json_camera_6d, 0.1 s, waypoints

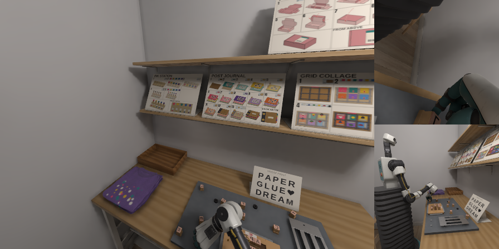R 62 537 568, -25 73 63, -78 23 -58, 8, tips 15 30 124, 16 62 126, 6 44 74, -10 40 66, -22 39 59. Base. Camera 757, 0 -93 -37
{"arm": {"position": [0.062, 0.537, 0.568], "rotation": [0.571, 0.638, -0.517, -0.782, 0.230, -0.579], "gripper": 0.008, "thumb": [0.015, 0.030, 0.124], "index": [0.016, 0.062, 0.126], "middle": [0.006, 0.044, 0.074], "ring": [-0.010, 0.040, 0.066], "little": [-0.022, 0.039, 0.059]}, "base": [0.000, 0.000, 0.000]}

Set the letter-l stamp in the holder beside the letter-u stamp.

{"arm": {"position": [0.062, 0.537, 0.568], "rotation": [0.580, 0.630, -0.516, -0.776, 0.235, -0.585], "gripper": 0.000, "thumb": [0.016, 0.043, 0.120], "index": [0.018, 0.051, 0.122], "middle": [0.006, 0.044, 0.072], "ring": [-0.010, 0.040, 0.064], "little": [-0.021, 0.039, 0.056]}, "base": [0.000, 0.000, 0.001]}
